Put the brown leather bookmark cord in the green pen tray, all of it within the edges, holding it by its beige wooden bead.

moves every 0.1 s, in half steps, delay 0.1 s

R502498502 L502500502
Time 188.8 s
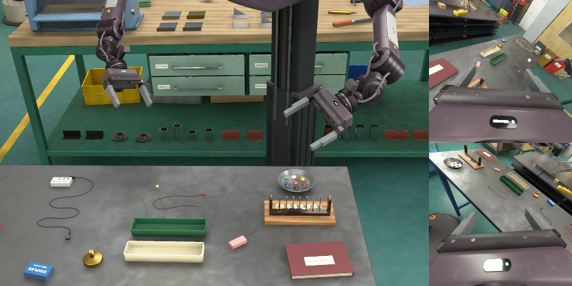C533 R430689608541550424429465439110e422599714 L546675539412533465454464581110e621624633

R502504502 L502504502
R502518500e500520498 L502518502e500520498
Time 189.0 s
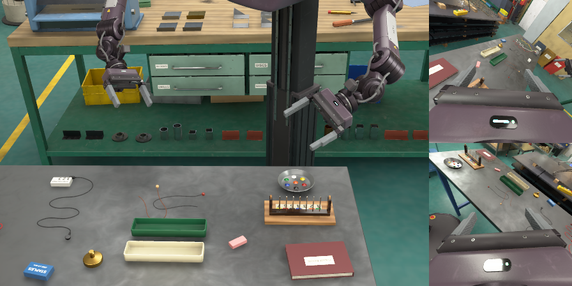C533 R430689608541550424429465439110e422600714 L546675539413533465454463581110e620624632

R502534500e500538498 L502534500e500538498
R502546502e500546498 L502546500e500546498
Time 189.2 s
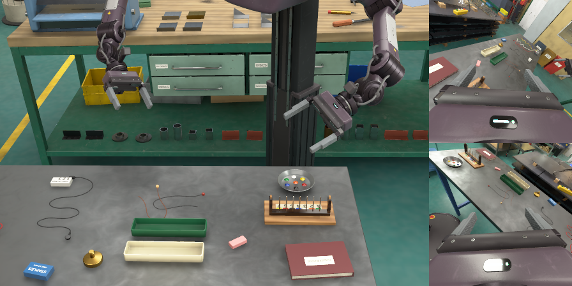C533 R430693608541550424429466439110e422604714 L546679539412533465454463581110e620628632

R500548502e500546496 L500548500e498544496
R502544502e500542496 L500544502e498542498
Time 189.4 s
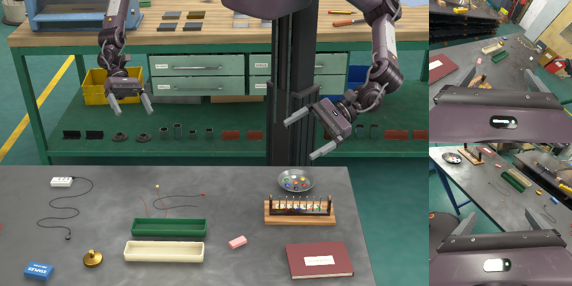C533 R430699608541550424429466439110e422609714 L546685539412533465454463581110e620633632

R502532500e500536500 L502534502e500538500
R502518500e500528504 L504520502e502532502
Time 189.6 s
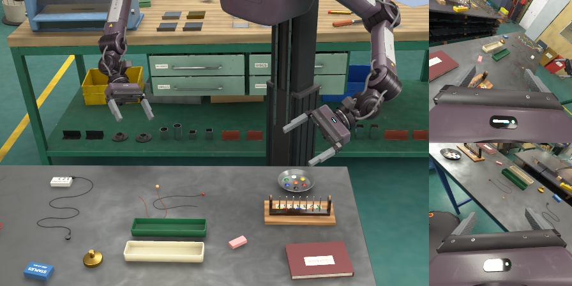C533 R430703608541550424429466439110e422613714 L546689539412533465454463581110e620637632

hold
hold
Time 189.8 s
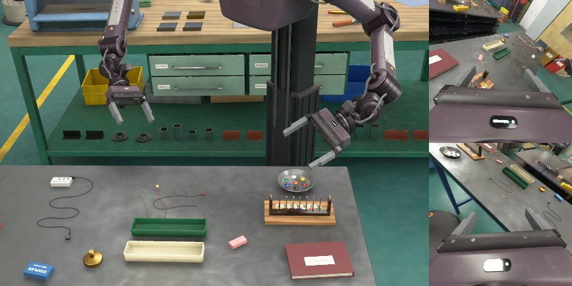C533 R430704608541550424429466439110e422615715 L546690539412533465454464581110e621639633

hold
hold
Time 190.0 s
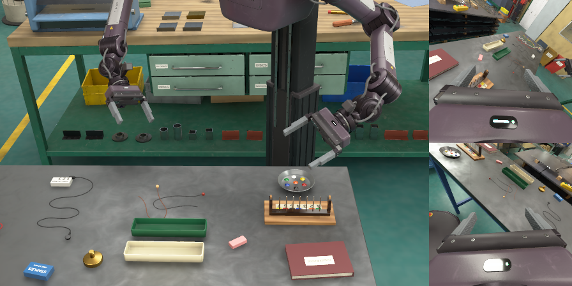C533 R430704608541550424429465439110e422614714 L546690539412533465454463581110e621639633

hold
L488502503500500496500
L472504506500498492500
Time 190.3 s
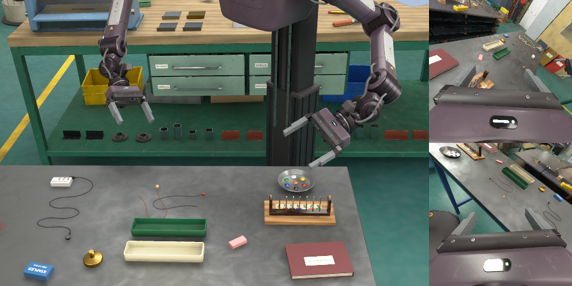C533 R430704608541550424429466439110e422614714 L546690539413534465453464581110e620639633

L451508511503498486500
L435512514503496478500
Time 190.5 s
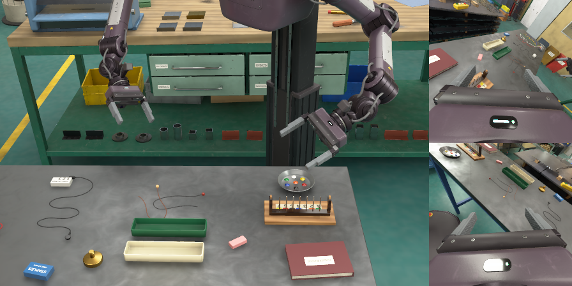C533 R430704608541550424429465439110e422614714 L542691539414537464451465580110e619640633

L421514515504494472500
L417516517504494468500
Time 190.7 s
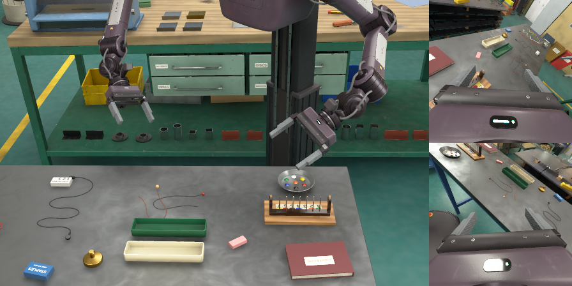C533 R430704608541550424429465439110e422614714 L533692541419546464447469579110e617643633

L419516517504496466500
L423516517506494466460e462546474
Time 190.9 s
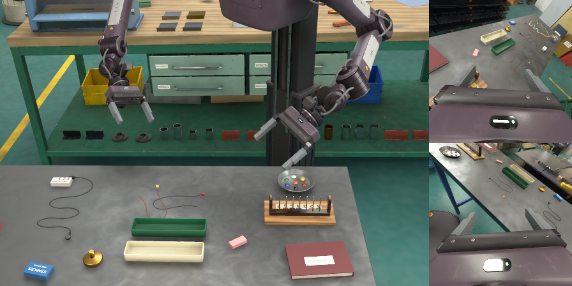C533 R430704608541550424429466439110e422614714 L523694543426556463442474577110e614647630

L425516519506494466460e450552473
L422516523504494466460e444552467
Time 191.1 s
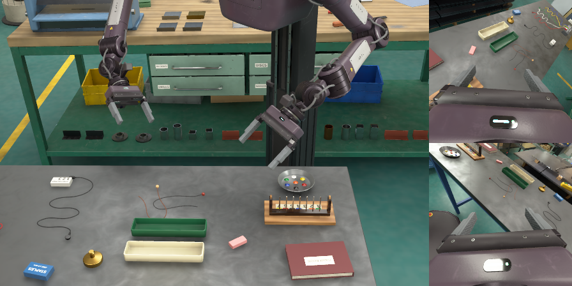C533 R430704608541550424429465439110e422614714 L515696544434566463437480575110e609652628

L422516525504494466500e447550453
L420514529506496468460e466540402
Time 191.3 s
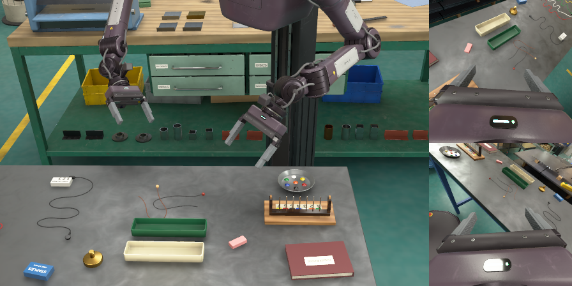C533 R430704608541550424429466439110e422614715 L505698547444574463434487574099e603658623

L418514537506496470460e471528346
L419518539506496472460e450520341
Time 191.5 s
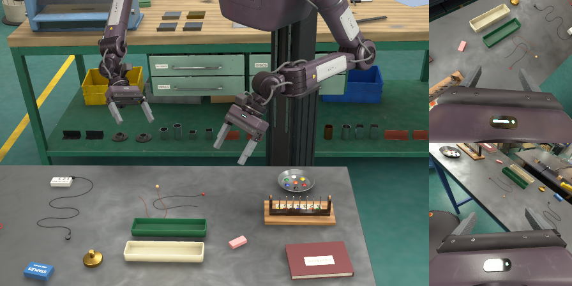C533 R430704609541550424429465439110e422614715 L496699550454581464431493572070e601661606

L421518543503496482463e430514373
L417514549e424508407
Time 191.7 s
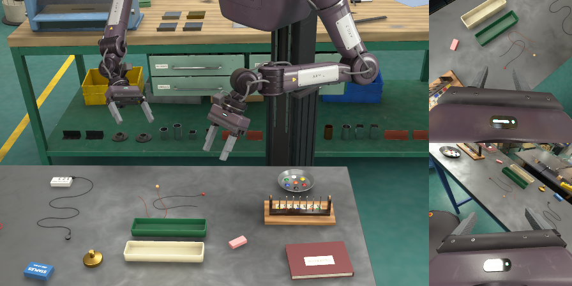C533 R430704608541550424429466439110e422614715 L487701554463586464430499571041e593662591

L418516555e420504431
L418518557500502500500
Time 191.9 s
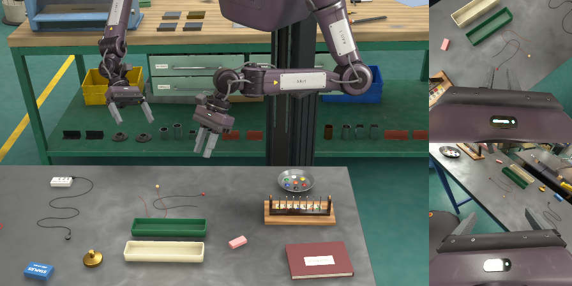C533 R430704608541550424429466439110e422614715 L477703559464586464429500570026e585662582

L419528551
L421542541
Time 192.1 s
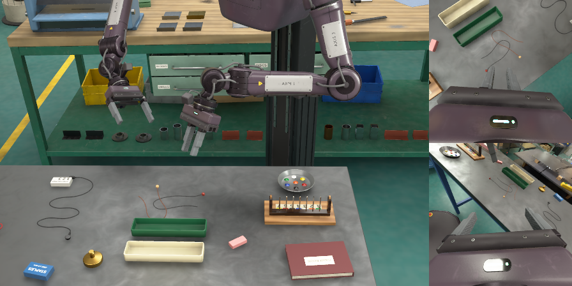C533 R430704608541550424429465439110e422614715 L468706565465586464429501571026e575663577

L432556528
L443562513
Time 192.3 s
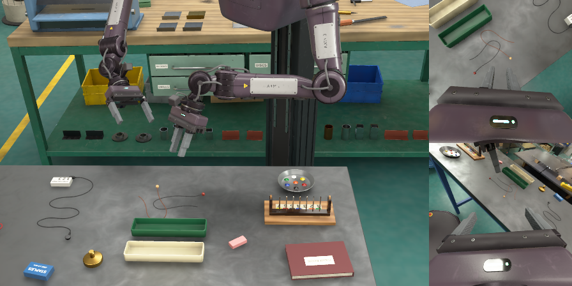C533 R430704608541550424429466439110e422614715 L459711569465586464429501571026e567663577

L460558502
L476550497
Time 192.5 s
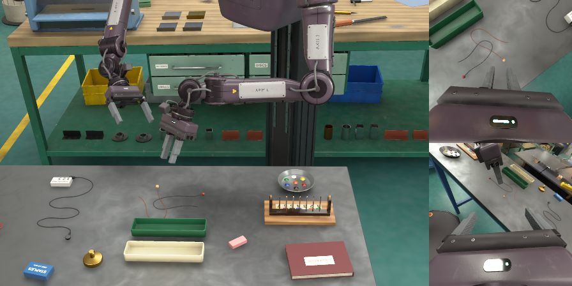C533 R430704608541550424429466439110e422614715 L453718569465586464429501571026e562664579

L488538493
L494524494
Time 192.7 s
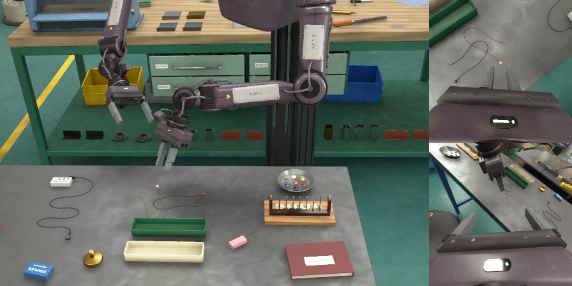C533 R430704608541550424429466439110e422614715 L451724568465586464429501571026e560664580

L498510498
hold
